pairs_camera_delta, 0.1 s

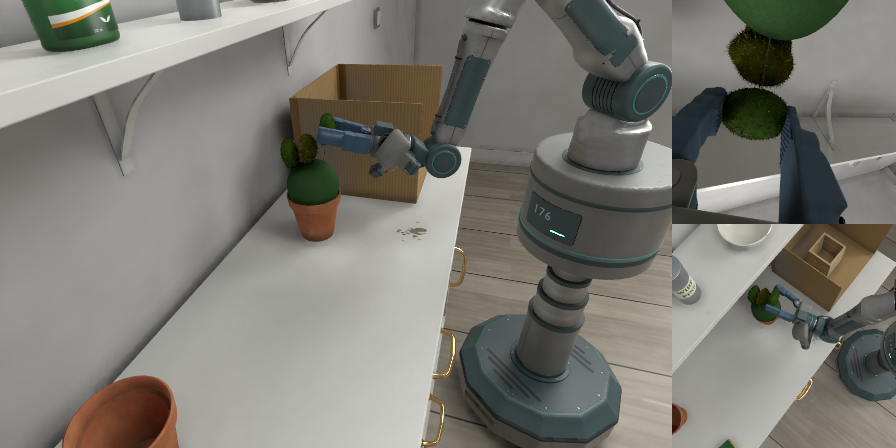R -26 -181 810, -98 -16 -11, 1 54 -84, 66. Camera 563, -6 -83 -56

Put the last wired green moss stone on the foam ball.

position x=+0 y=+2 z=+1 rotation rx=+0.0 ry=+0.1 rz=-0.1 grip=-9
